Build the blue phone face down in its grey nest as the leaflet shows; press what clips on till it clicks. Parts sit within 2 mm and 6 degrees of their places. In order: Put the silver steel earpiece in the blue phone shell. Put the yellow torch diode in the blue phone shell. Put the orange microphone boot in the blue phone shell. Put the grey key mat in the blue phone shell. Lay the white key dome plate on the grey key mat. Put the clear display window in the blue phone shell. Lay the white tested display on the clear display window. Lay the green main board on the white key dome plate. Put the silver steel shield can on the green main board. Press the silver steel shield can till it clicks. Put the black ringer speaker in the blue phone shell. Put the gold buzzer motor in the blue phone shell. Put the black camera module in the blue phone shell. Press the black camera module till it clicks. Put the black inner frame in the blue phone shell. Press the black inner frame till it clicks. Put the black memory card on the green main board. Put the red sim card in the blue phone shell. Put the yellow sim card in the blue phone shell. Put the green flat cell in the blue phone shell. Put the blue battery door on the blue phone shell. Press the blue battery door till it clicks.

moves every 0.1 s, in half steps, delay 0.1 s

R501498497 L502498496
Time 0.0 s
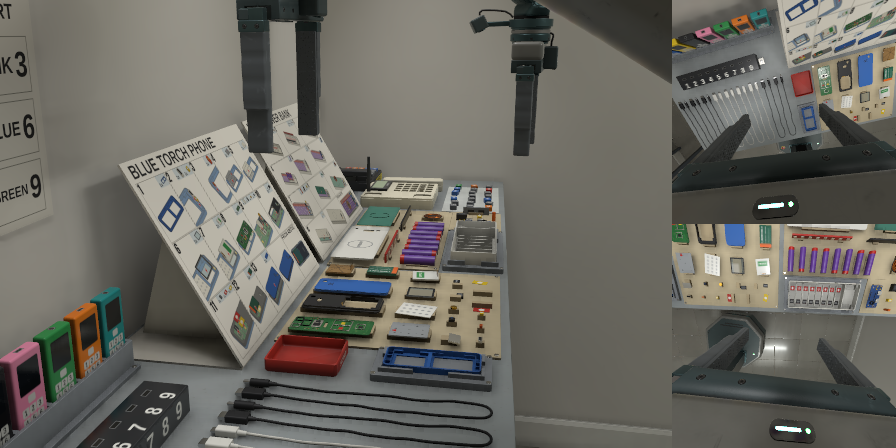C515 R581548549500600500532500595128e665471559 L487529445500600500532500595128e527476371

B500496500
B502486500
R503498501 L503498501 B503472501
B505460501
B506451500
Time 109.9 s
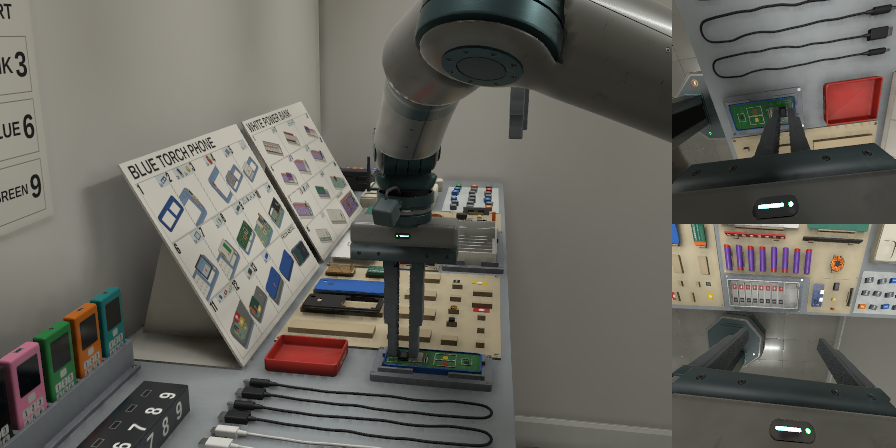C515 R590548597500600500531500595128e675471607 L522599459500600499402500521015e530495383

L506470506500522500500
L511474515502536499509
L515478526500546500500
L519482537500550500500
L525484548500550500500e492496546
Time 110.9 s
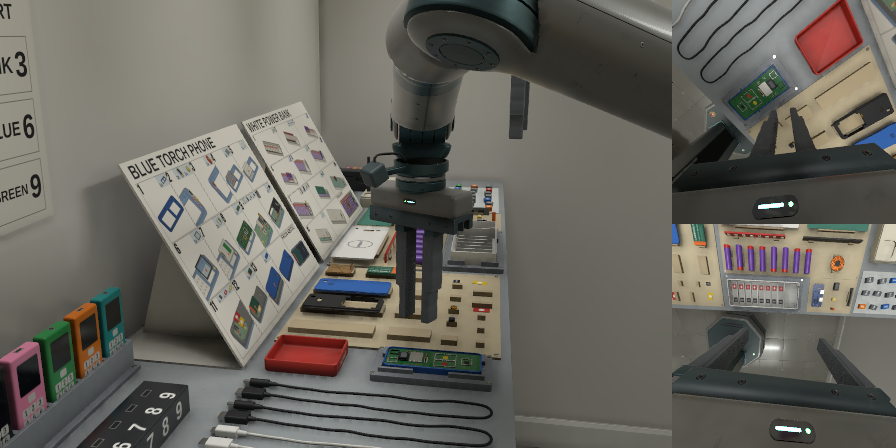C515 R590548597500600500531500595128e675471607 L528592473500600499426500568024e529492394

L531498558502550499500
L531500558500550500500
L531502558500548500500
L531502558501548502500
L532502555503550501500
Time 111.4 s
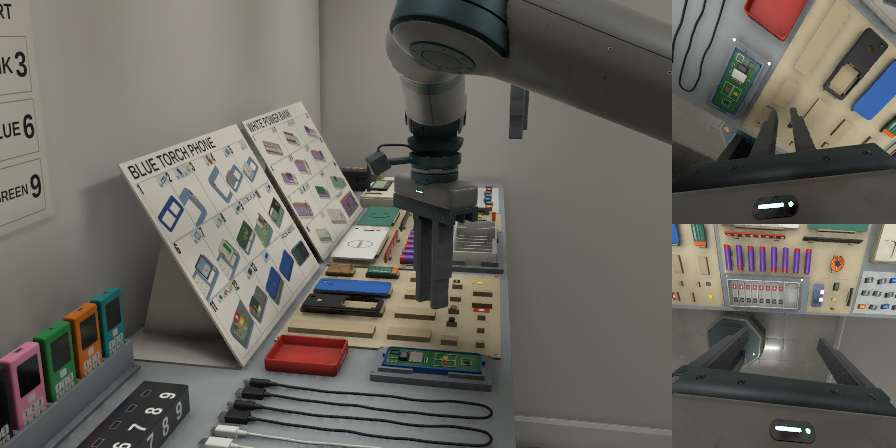C515 R590548597500600500531500595128e675471607 L534592485500600499454501589024e528494406

L532504555502550499500
L530508556502550499500e498518561
L528510553500550500500e501516562
L525512548500550500500e501516553
L521514536500550500500
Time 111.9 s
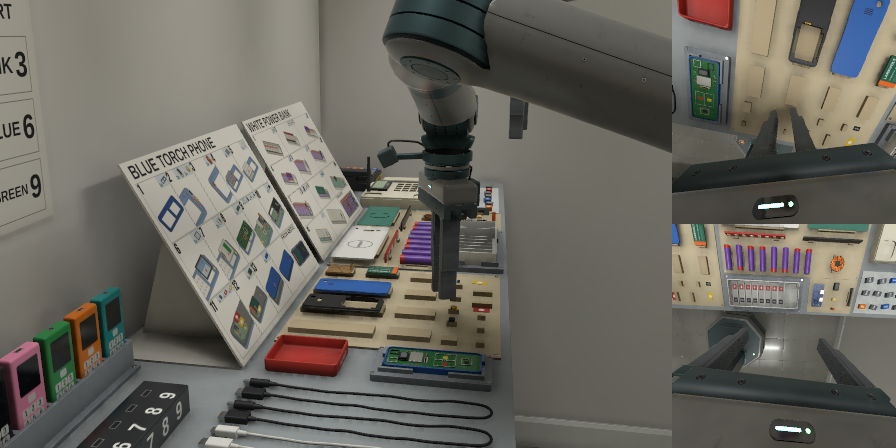C515 R590548597500600500531500595128e675471607 L540593497500600500488500599024e527497418

L515516526500550500500
L511518515503542501500
L506520506503528501500
L503518501
L502510499500504500500
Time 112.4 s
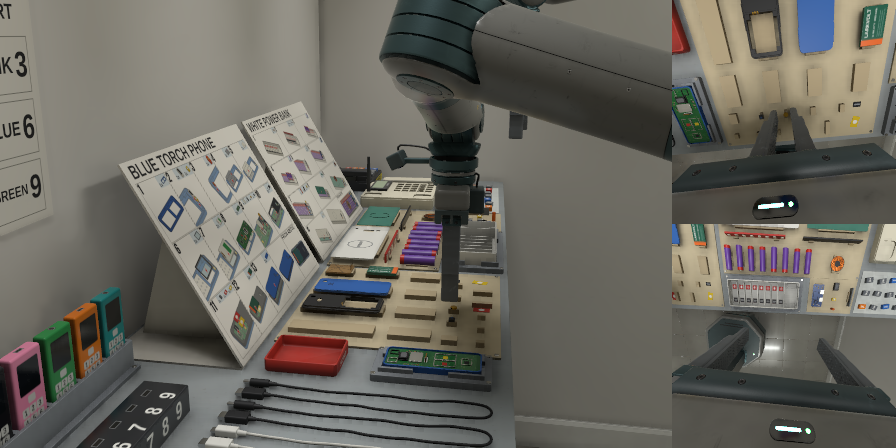C515 R590548597500600500531500595128e675471607 L543597502500600500520500598024e527501424

hold
hold
hold
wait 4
L500502500
L501504502
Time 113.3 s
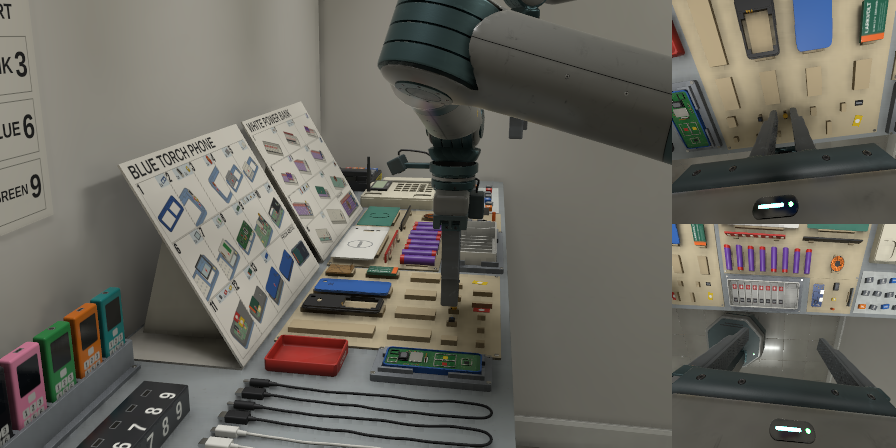C515 R590548597500600500531500595128e675471607 L543598503500600500521500598024e527502424

L501506502
L501506502
L502508499
L502508499500500500492
L501506497
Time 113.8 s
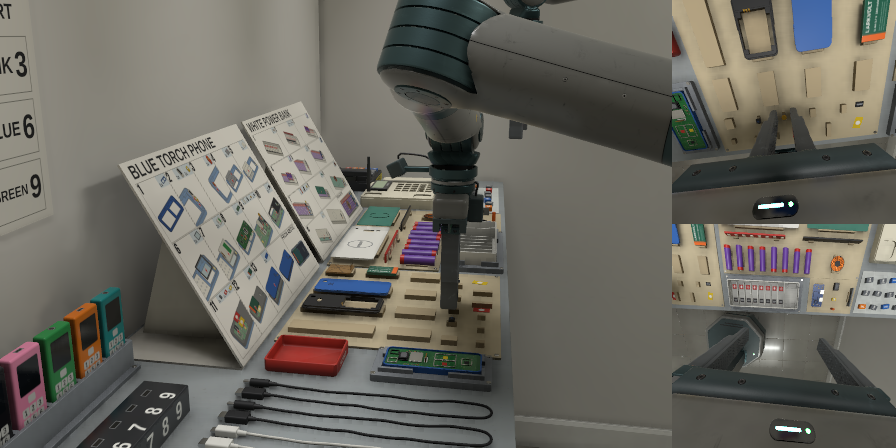C515 R590548597500600500531500595128e675471607 L543600503500600500521500598024e526503425

L501504497
L501502497
hold
hold
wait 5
L501498497501500502493
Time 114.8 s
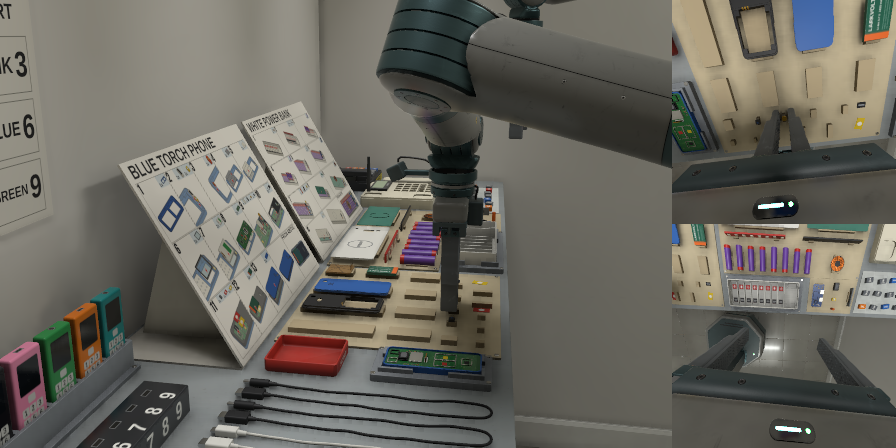C515 R590548597500600500531500595128e675471607 L543601503500600500522500598016e526504425

hold
hold
hold
L501496497
L502492499
L502486499
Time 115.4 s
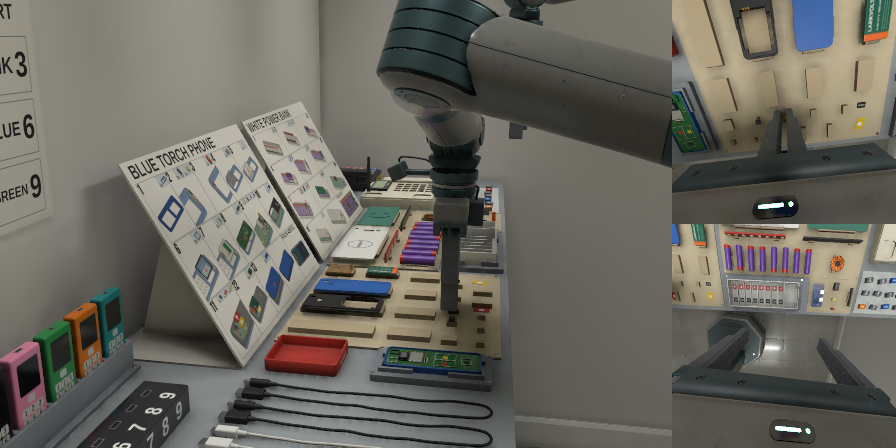C515 R590548597500600500531500595128e675471607 L543601503499600500522500598009e526503425

L502478499
L495470487
L484464468
L470464441e497480435
L455470415e496484410
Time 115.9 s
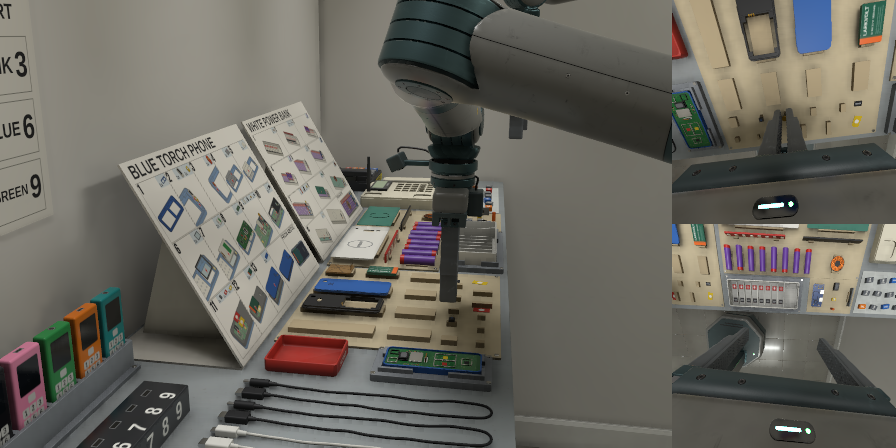C515 R590548597500600500531500595128e675471607 L542597502499600500521500598009e527501423

L443478394e496492389
L436484385499500498500e498502381
L435490383e502506379
L435494383e505510381
L436502382e510514386
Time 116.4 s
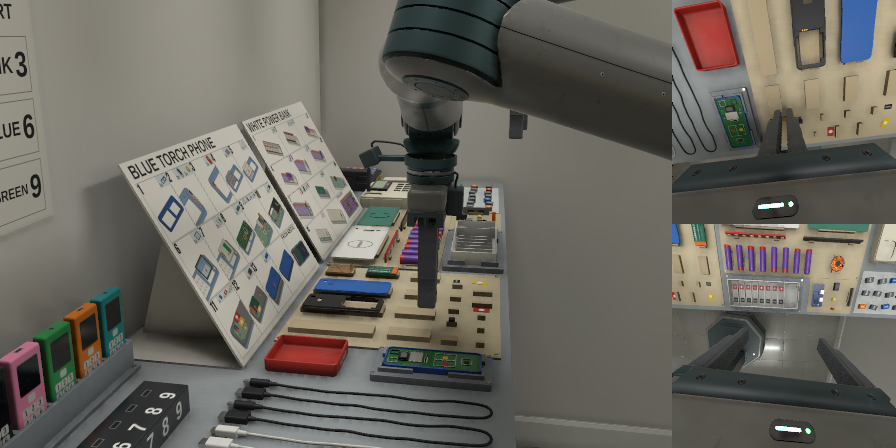C515 R590548596500600500531500595128e675471607 L532592484500600500522500598009e526499401

L436508382
L442514392
L453522411
L468526440
L484528468
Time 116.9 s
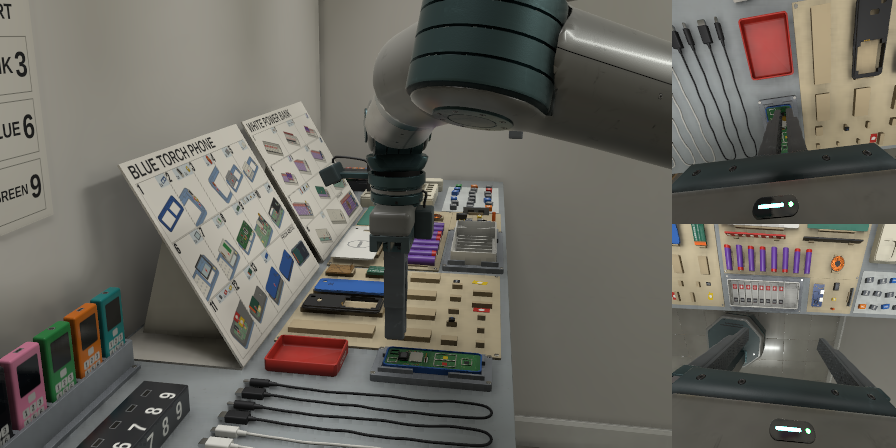C515 R590548596500600500531500595128e675471607 L518594460500600500522500598009e529503379

L494524485
L500518496
hold
L502504499
hold
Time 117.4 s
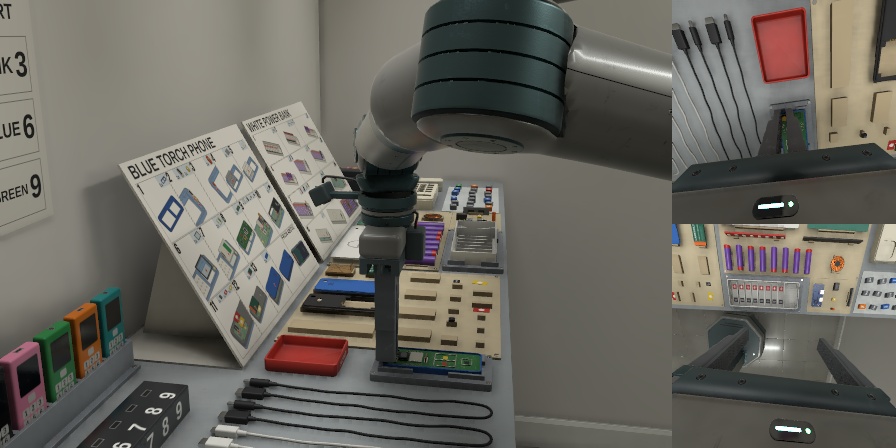C515 R590548597500600500531500595128e675471607 L516599456500600500522500598009e528507376

hold
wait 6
L502496499
hold
L503498501
hold
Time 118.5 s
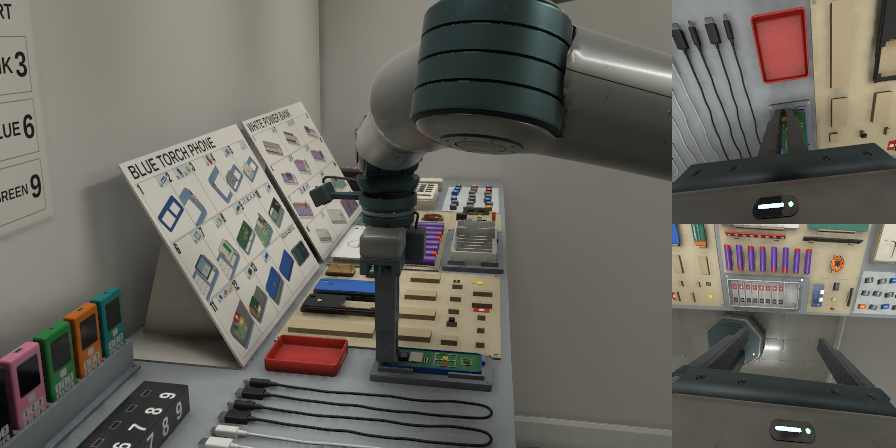C515 R590548596500600500531500595128e675471607 L516599456500600500522500598009e528507376

hold
L502500499
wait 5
L501496497
hold
hold
L502500499
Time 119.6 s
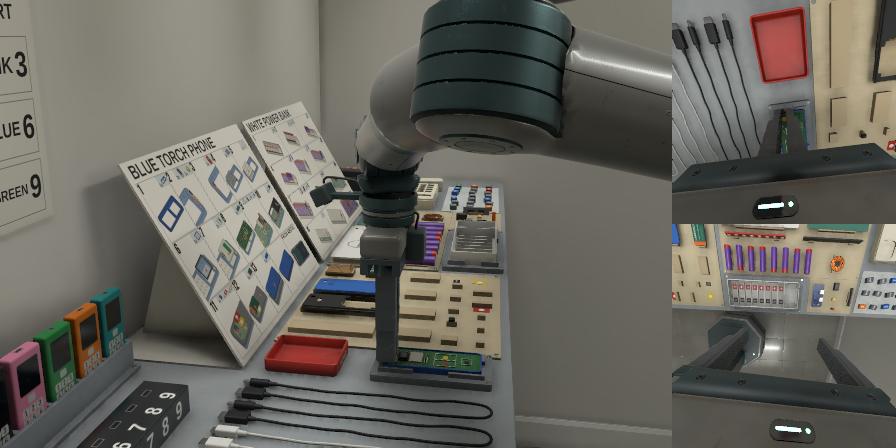C515 R590548596500600500531500595128e675471607 L516599456500600500522500598009e528507376

hold
hold
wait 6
L501496497
hold
hold
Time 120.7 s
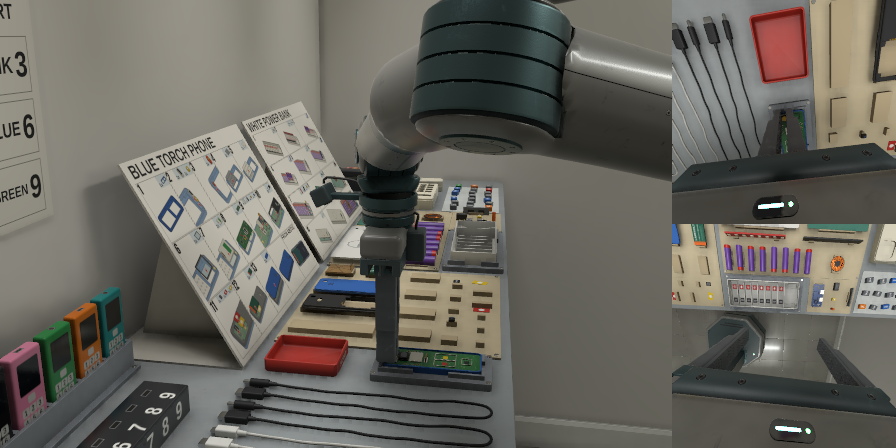C515 R590548596500600500531500595128e675471607 L516599457500600500522500598009e528507376

L501500497
hold
hold
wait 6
L502498499500500500504
hold
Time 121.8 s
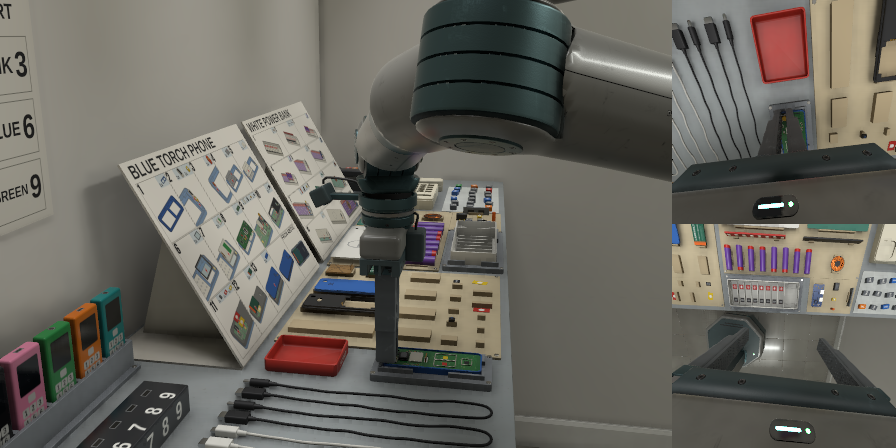C515 R590548596500600500531500595128e675471607 L516599456500600500522500598009e528507376

hold
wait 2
L502494499
L500492496
L499492491e503494494
L499496487e504494491
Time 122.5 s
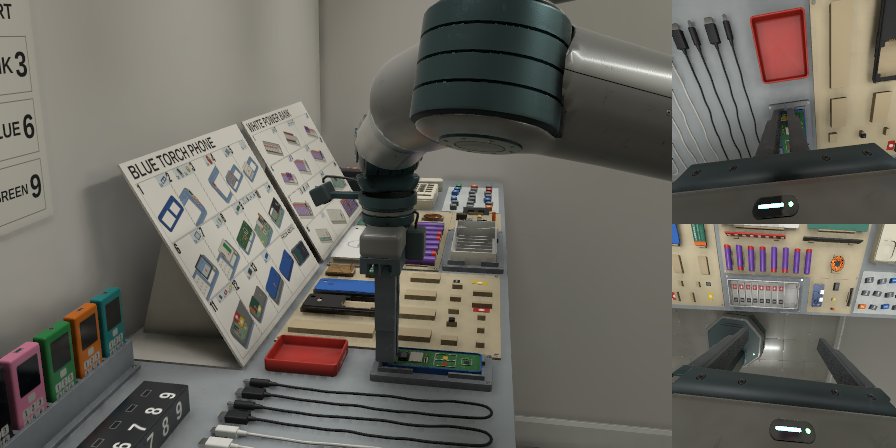C515 R590548596500600500531500595128e675471607 L516599456500600500522500598013e528507376

L498498485
L498498485
L499500487
L499504491
L500506493
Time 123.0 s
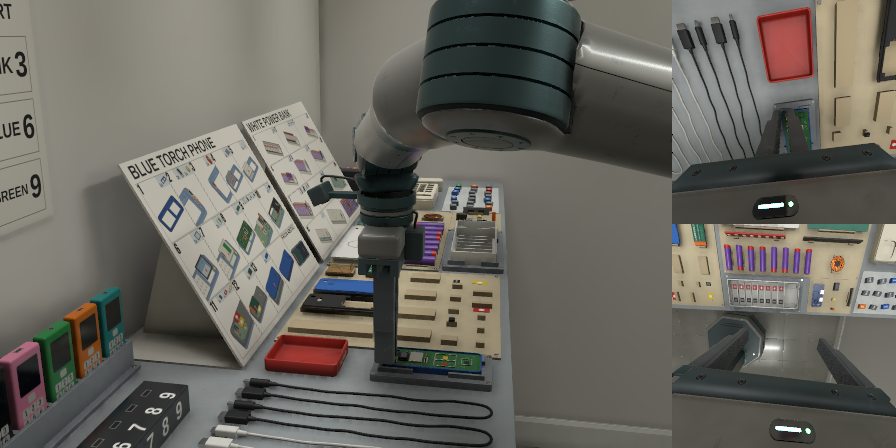C515 R590548596500600500531500595128e675471607 L515598454500600500522500598013e529506374

L501506497
L501506497
L502506499
L502498499
hold
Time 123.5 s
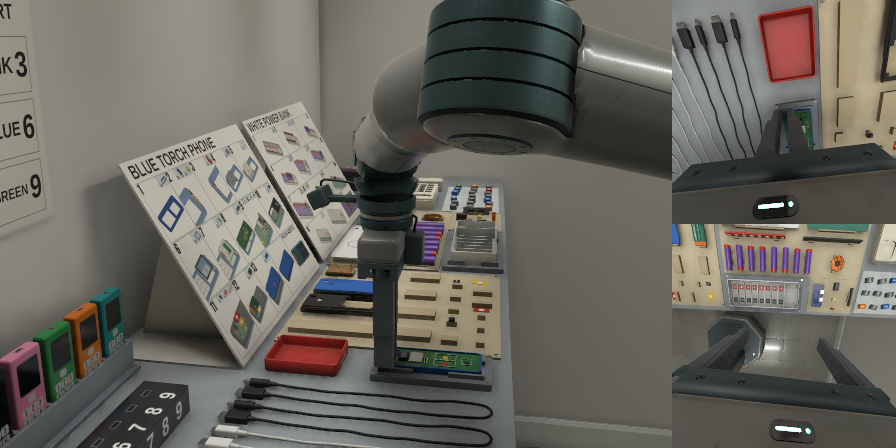C515 R590548596500600500531500595128e675471607 L515599454500600500522500598013e529506373

hold
hold
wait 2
L501494497
L501490497
L501480497
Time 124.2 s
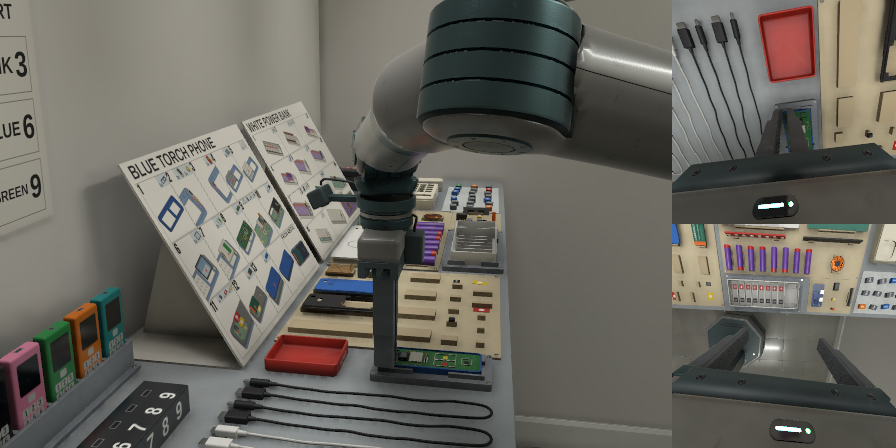C515 R590548596500600500531500595128e675471607 L515599454500600500522500598013e529506374

L504474502
L514466517
L529464539501500502510
L549468569
L564476590500500500500e486472587
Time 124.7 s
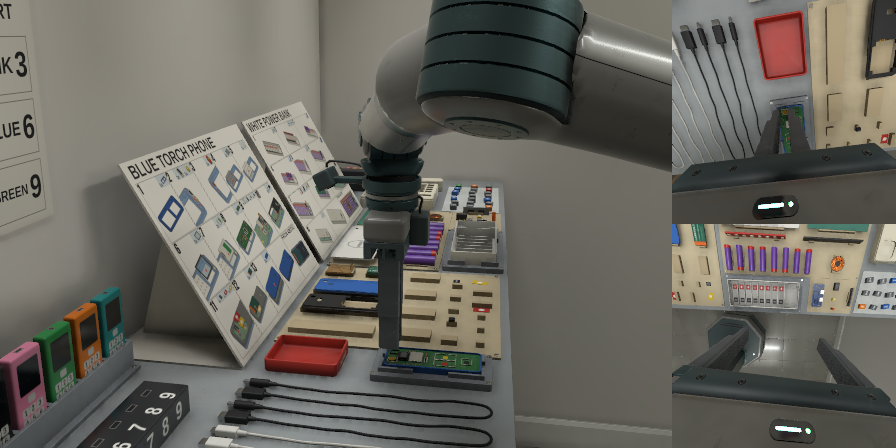C515 R590548596500600500531500595128e675471607 L518593457500600500521500598023e529504375

L575486607e483474607
L580494611e485480617
L581502612e488488623
L578510607e491496621
L565520589e494506605
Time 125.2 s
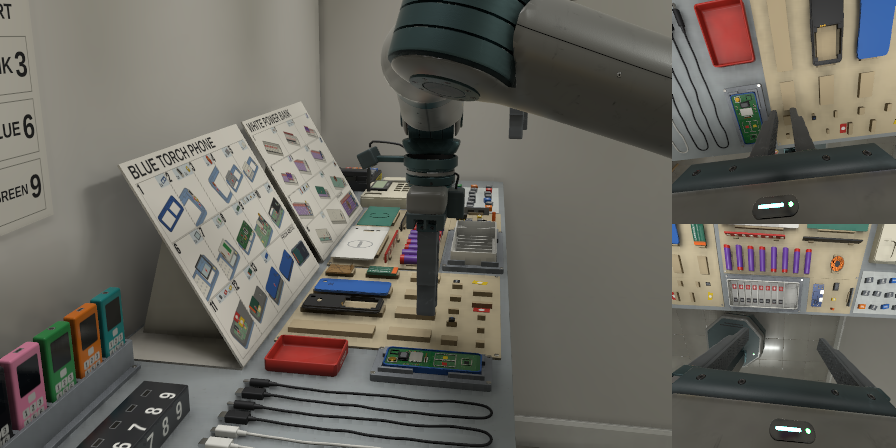C515 R590548597500600500531500595128e675471607 L533591479500600499522501598023e527499396

L550528566e494514582
L532530539e495518551
L515526519
L506518503
L502508499
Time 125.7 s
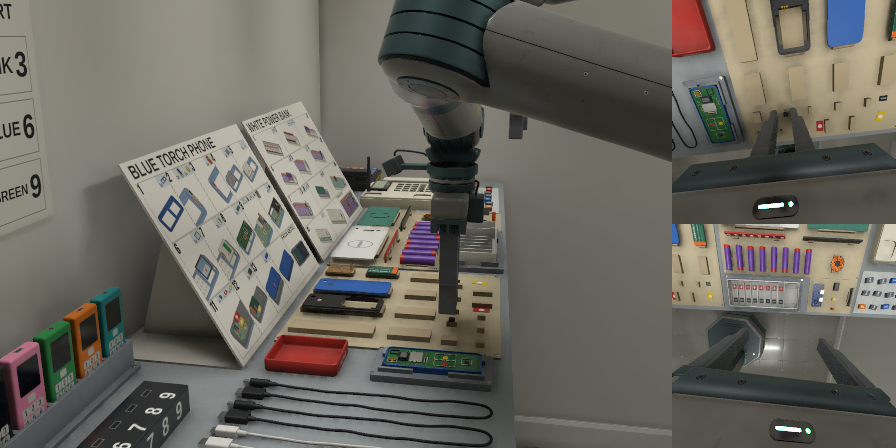C515 R590548597500600500531500595128e675471607 L541597490500600499522501598023e526500412

hold
hold
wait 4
L500502500500506500500
L501504502500512500500
L501506502
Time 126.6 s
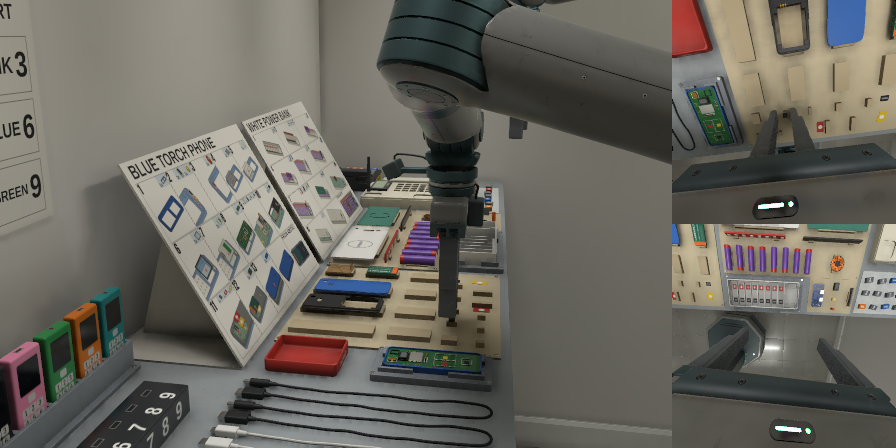C515 R590548597500600500531500595128e675471607 L541598491500600500523500597023e525501412

L501508502
L500508500
L501510497500502500492
L501508497
L501508497
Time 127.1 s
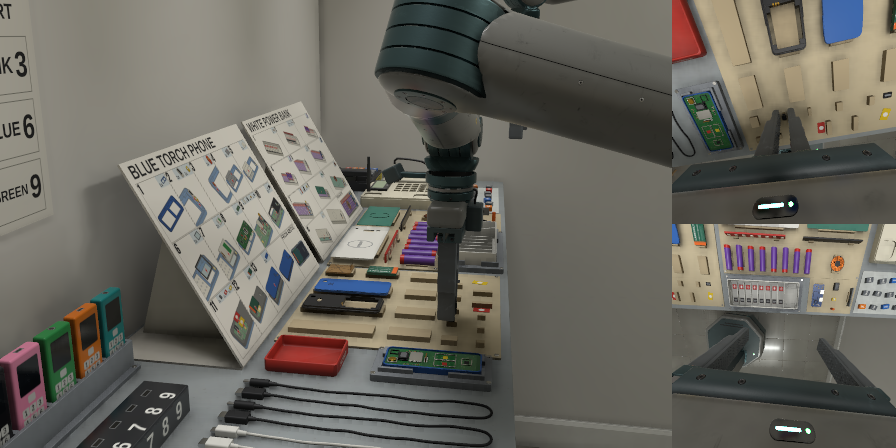C515 R590548597500600500531500595128e675471607 L541600491500600500527500596015e525503413

hold
hold
hold
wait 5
L503498498501500502493
hold
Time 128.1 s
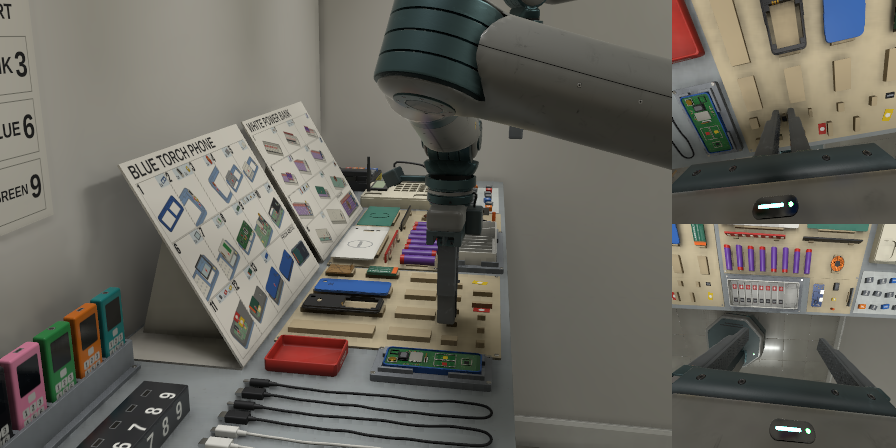C515 R590548597500600500531500595128e675471607 L540601491500600499527500596015e525504413

hold
L501498497
L501496497
L501492497
L501486497
L501476497
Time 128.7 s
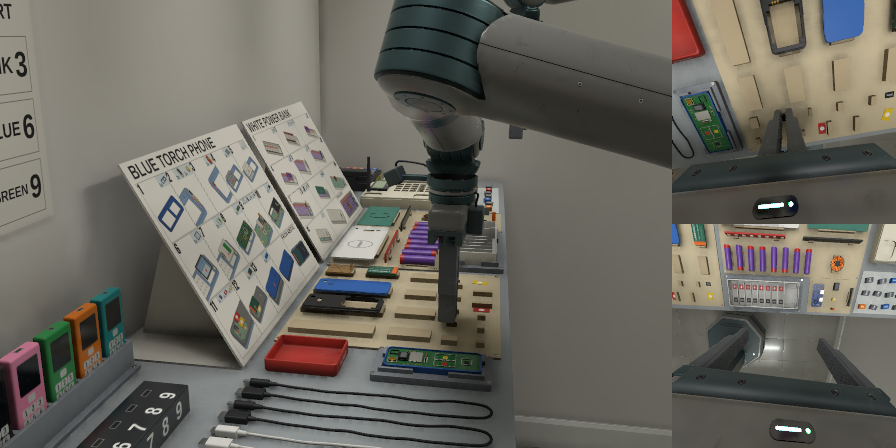C515 R590548597500600500531500595128e675471607 L541600491499600500527500596008e525503413

L495470491
L485464478502498499500
L469464458e504484447
L450468434500496500500e504488426
L439476418500496500500e504496412
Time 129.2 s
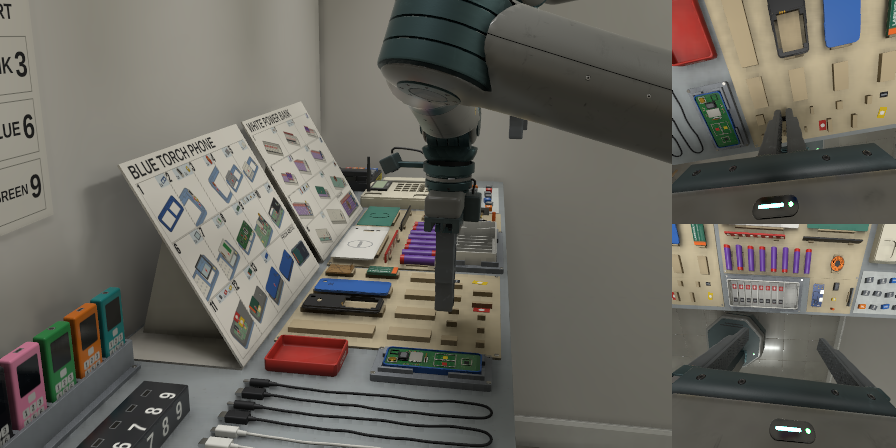C515 R590548597500600500531500595128e675471607 L538595489500600500527500596008e526500408

L431486408499494498500e505504405
L427494406
L427504406498494501500
L436514417
L450522434498496501500
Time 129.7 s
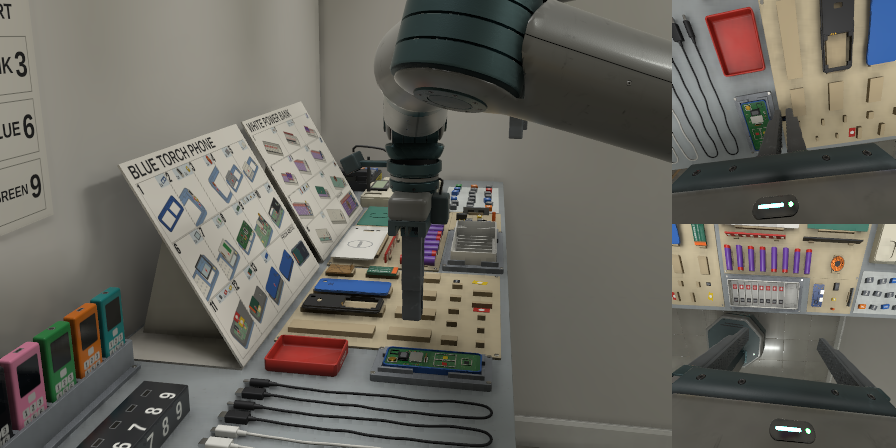C515 R590548596500600500531500595128e675471607 L524592471500600500523500597008e527501389

L468526456
L483528475
L494524490
L500518496
L501510497
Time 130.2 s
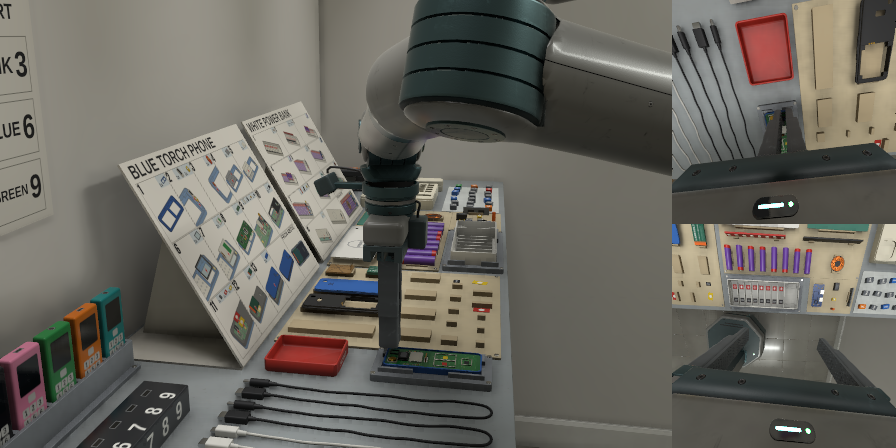C515 R590548596500600500531500595128e675471607 L517597462500600500522500598008e527506382

hold
hold
hold
hold
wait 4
L502498499503500501505
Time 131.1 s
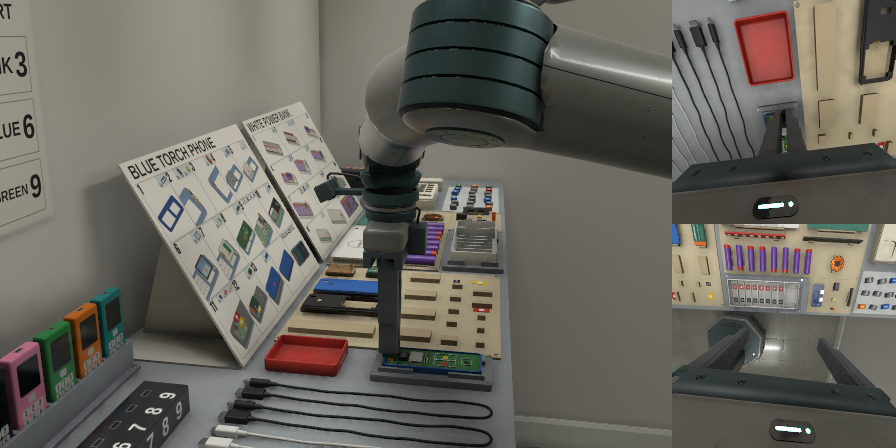C515 R590548597500600500531500595128e675471607 L517599462500600499522501598008e527506382

hold
hold
L501500497500500500500
L501496497
L501492497e501492506
L503488501
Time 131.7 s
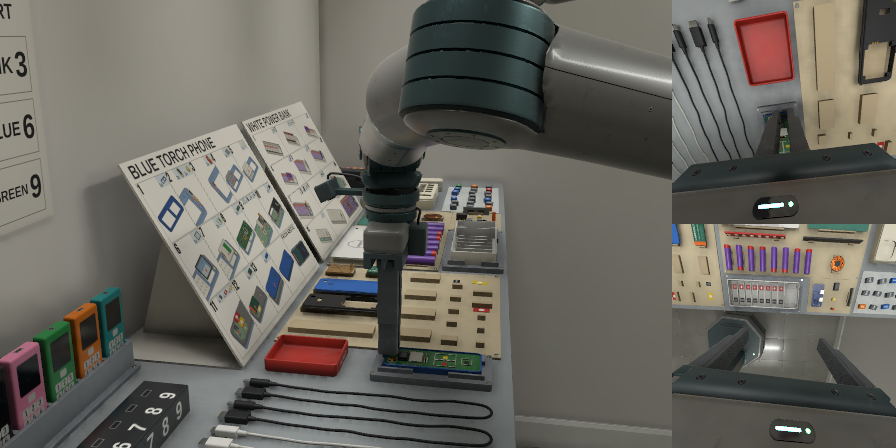C515 R590548596500600500531500595128e675471607 L517599462500600500522500598013e527507381

L503490505
L503494510
L504498511
L505500513
L504502511
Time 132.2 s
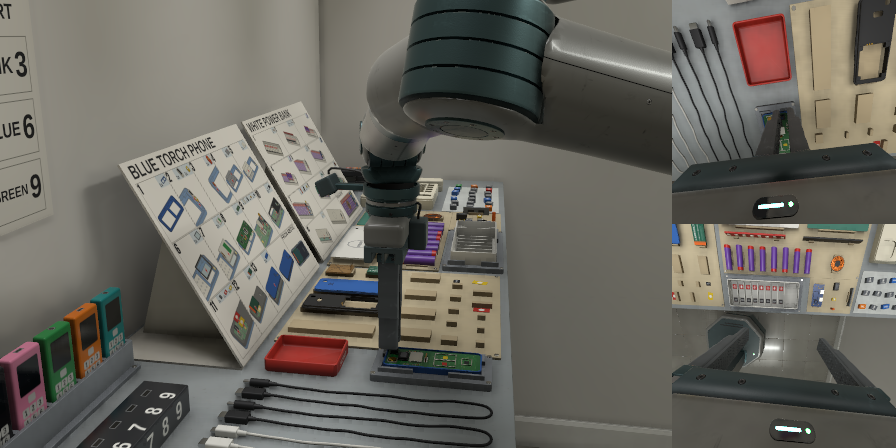C515 R590548596500600500531500595128e675471607 L518598464500600500522500598013e527505383

L503504505
L503506501
L502506499
L502508499
L501510497
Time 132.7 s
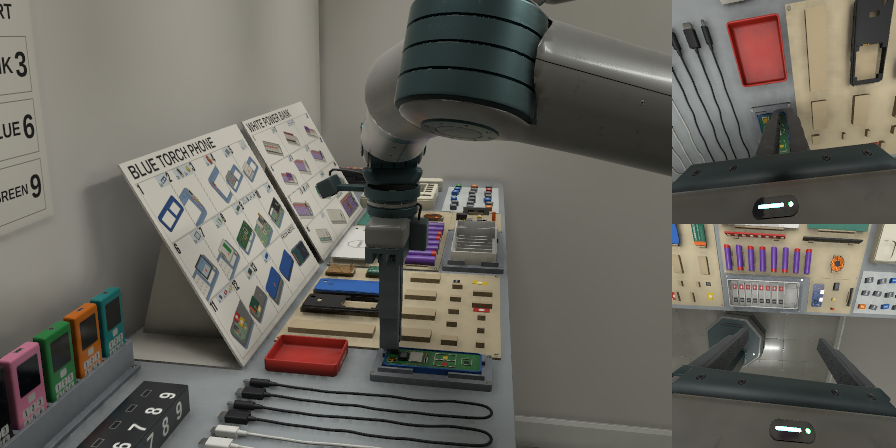C515 R590548597500600500531500595128e675471607 L518598465500600500522500598014e526505384

L501512497
L501516497
L501518497
L501520497
L501522497
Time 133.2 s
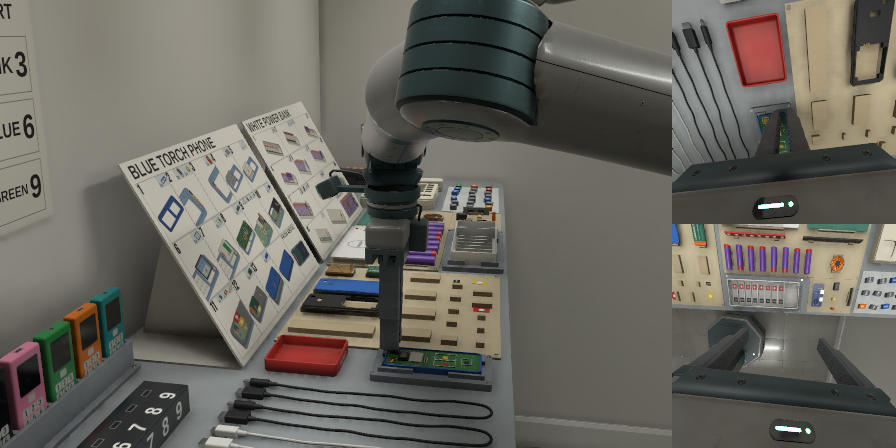C515 R591548597500600500531500595128e674471607 L518599465500600500522500598014e526506385

L499500498
L501500497
hold
hold
hold
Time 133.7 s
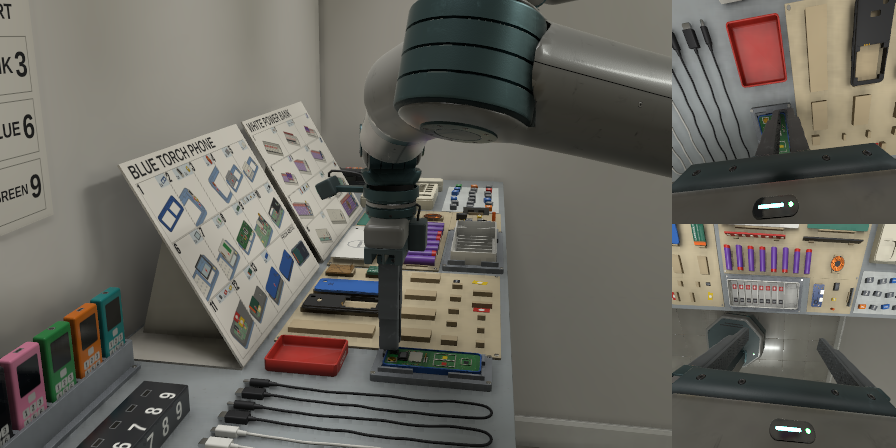C515 R590548597500600500531500595128e674471607 L518599465500600499522501598014e526506385

hold
hold
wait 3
L502496496
L502492496
L502482496
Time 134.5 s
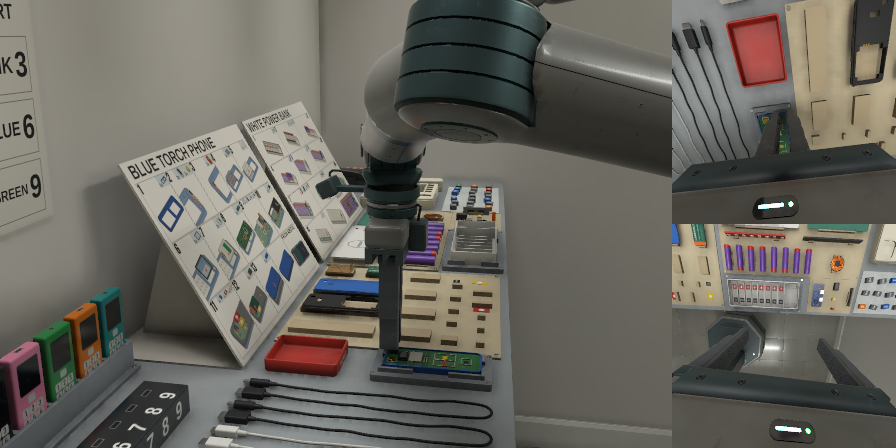C515 R590548597500600500531500595128e675471607 L518599465500600500522500598013e526506384

L501472502
L493466520
L486464543500500500540
L474470575500500500540
L466478601500500500540e487496605
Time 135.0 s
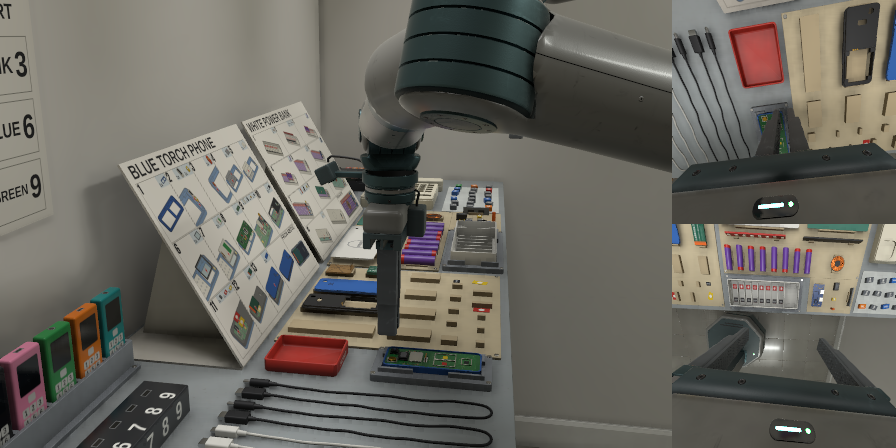C515 R590548596500600500531500595128e675471607 L517594467500600500522500598013e526504386

L460488618500500500540e488502623
L457494625500500500540
L458504626501500502533
L459512621
L466522601
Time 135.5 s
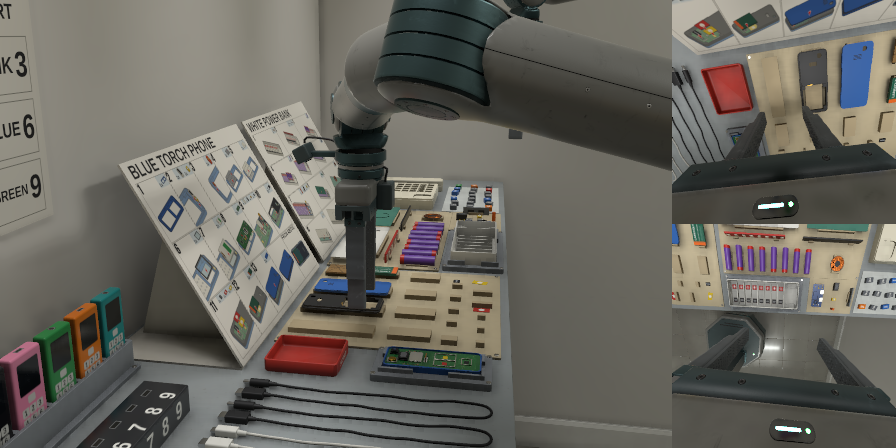C515 R590548597500600500531500595128e675471607 L509591491501600499522501598070e524504410

L474528575
L486530543
L493526520
L499516505
L500508500
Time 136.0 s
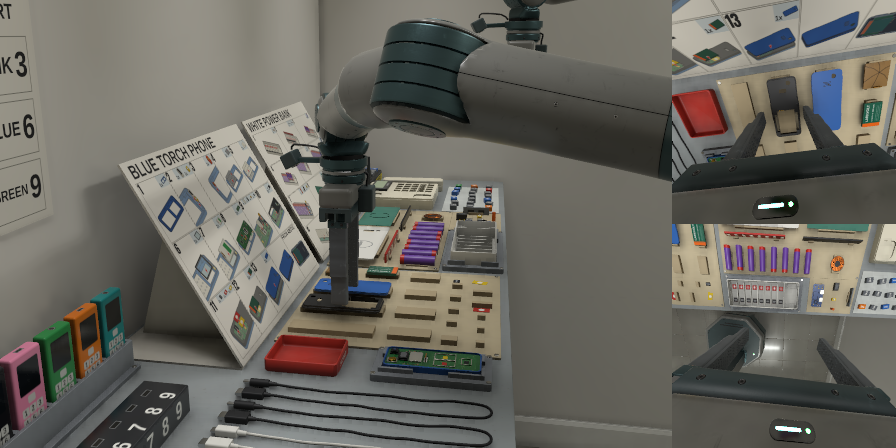C515 R590548597500600500531500595128e675471607 L504597506500600499522500598070e524511426

L501502497
hold
hold
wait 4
L498502501
L497504502
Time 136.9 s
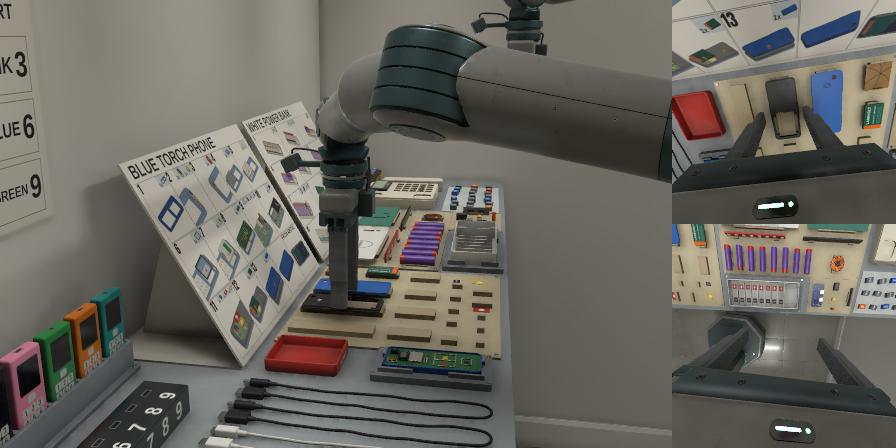C515 R590548597500600500531500595128e675471607 L504598507500600500522500598070e524511426

L497508502
L498508501
L499510498
L501510497500500500492
L501510497
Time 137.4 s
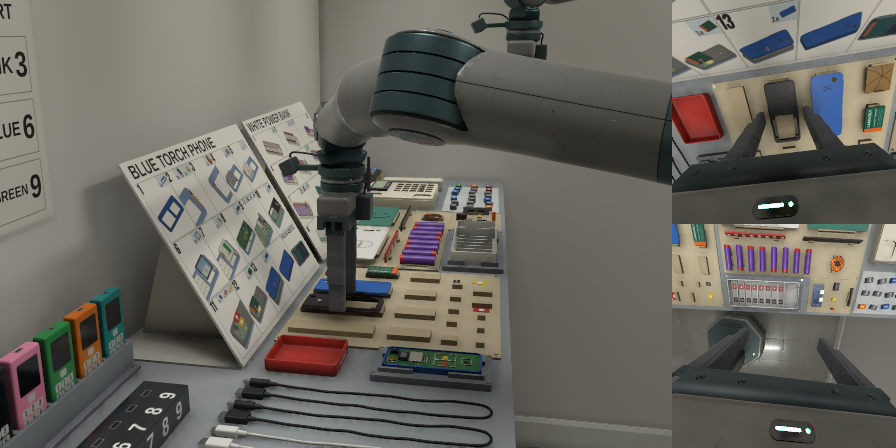C515 R590548597500600500531500595128e675471607 L503600507500600500522500598070e524513427

hold
hold
hold
L502498499500500500491
hold
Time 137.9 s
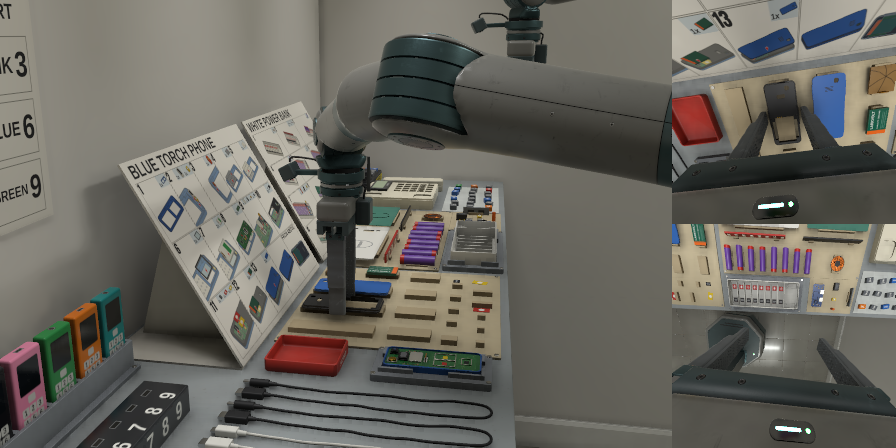C515 R590548597500600500531500595128e675471607 L503601507500600500522500598062e524514427

hold
L502498496
hold
hold
hold
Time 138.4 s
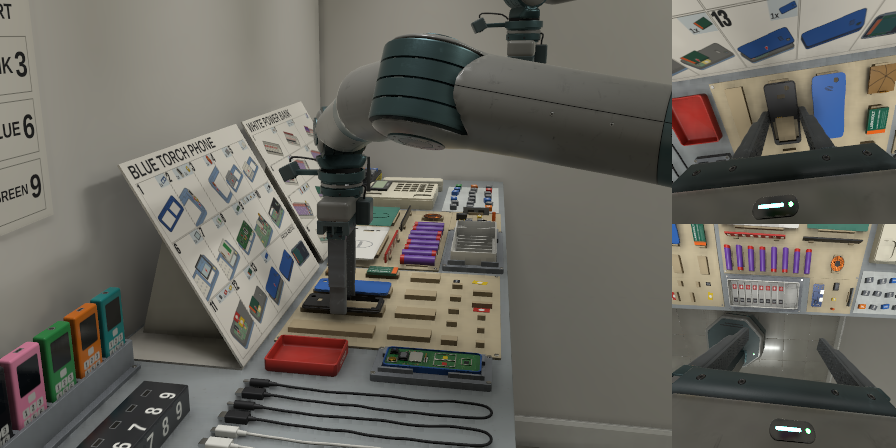C515 R590548597500600500531500595128e675471607 L503601507500600500522500598055e524514427

L501494497
L501490497
L502480499
L504472495
L512466477
L526464453e500468452
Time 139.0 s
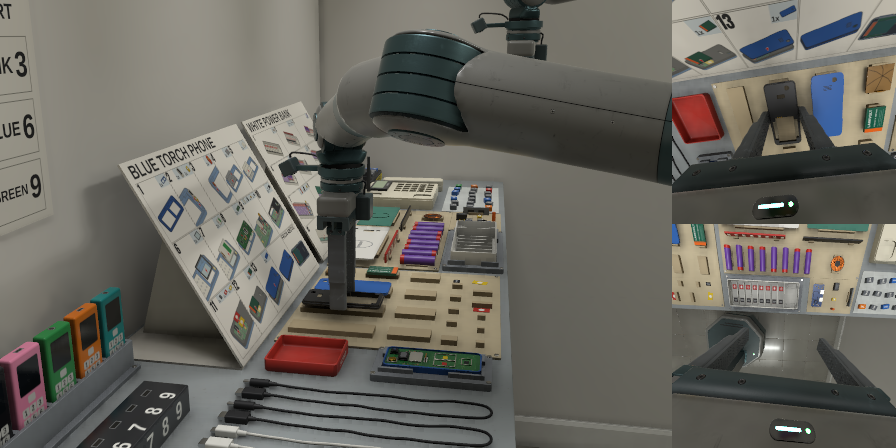C515 R590548597500600500531500595128e675471607 L503599507500600500522500598055e524512427

L542466420e499460422
L557470398e501458398
L565478381e502468383
L570484377e506474379
L569490375e511480378
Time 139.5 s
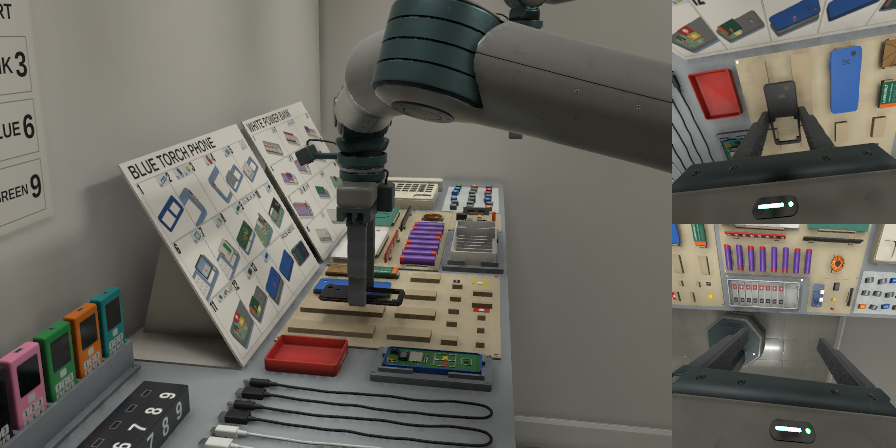C515 R590548596500600500531500595128e675471607 L511593492499600500522500598055e524504410

L570496374e516484380
L570502374e520490382
L570508377
L559516394
L545524418
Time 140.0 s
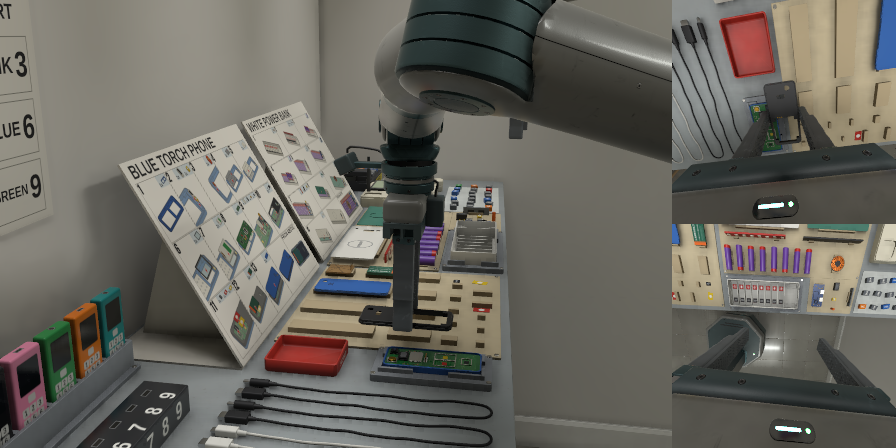C515 R590548597500600500531500595128e675471607 L525592467499600500522500598055e528501385

L528528449
L515526475
L507522489
L502514496
L501508497
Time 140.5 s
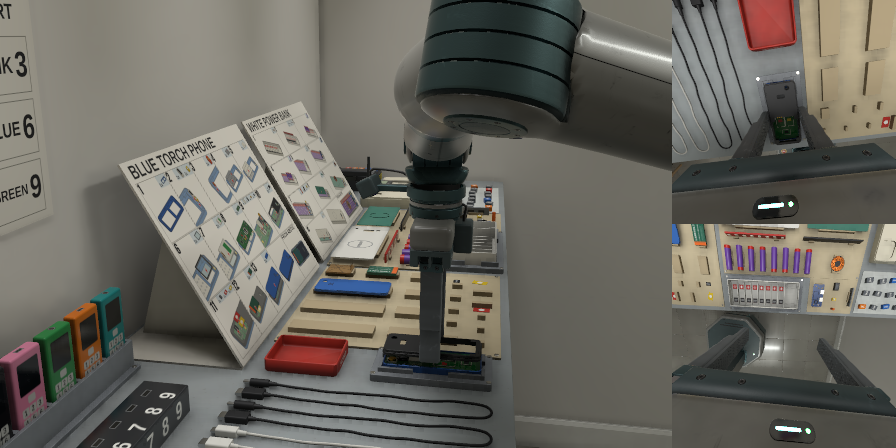C515 R590548596500600500531500595128e675471607 L530597457500600500522500598055e529504376

hold
hold
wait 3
L502500499
L502504499
L502506499
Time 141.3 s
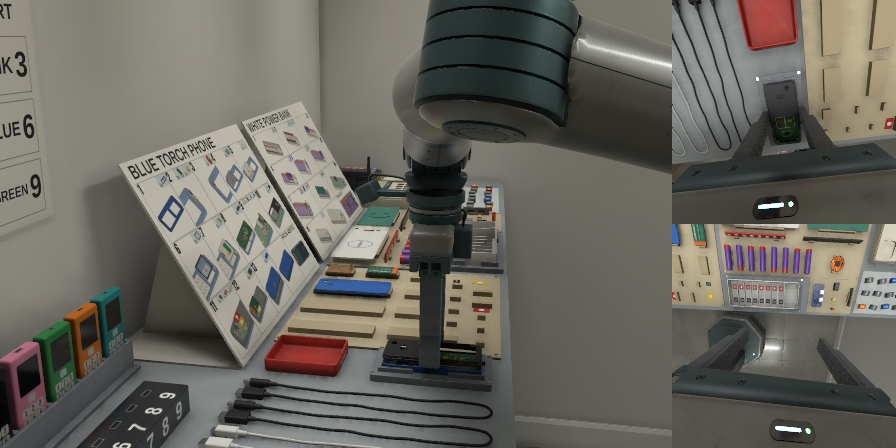C515 R590548596500600500531500595128e675471607 L530598456500600500522500598055e529505376

L501508497
L501506497
L502506499
L502498499
hold
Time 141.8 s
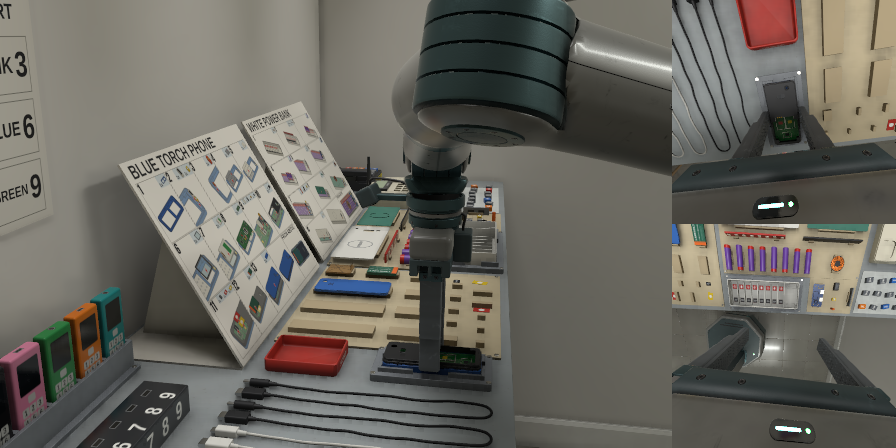C515 R590548596500600500531500595128e675471607 L530600457500600499522501598055e529505376

hold
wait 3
L501500497500500500507
hold
hold
L503498498
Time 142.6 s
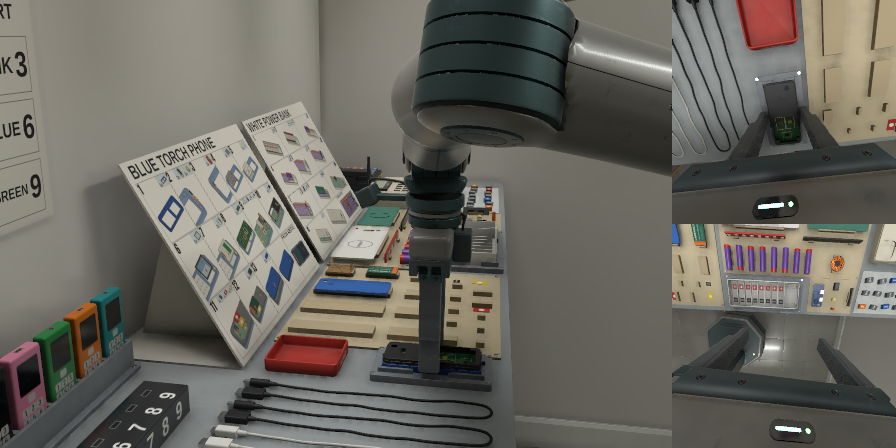C515 R590548597500600500531500595128e675471607 L530600456500600499522501598062e529505376

hold
L502494499
L502488499
L501486497
L501484497
L496488498
